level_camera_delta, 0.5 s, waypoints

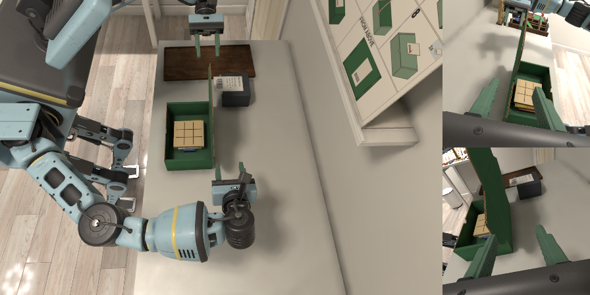R 46 708 328, -7 42 91, 100 1 7, 56. L -23 630 695, 7 47 -88, -100 1 -8, 50. Base. Camera 898, 3 87 48, 100 -3 0

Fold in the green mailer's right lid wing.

R504504514500500499500 L500502494500500500500 B500500500
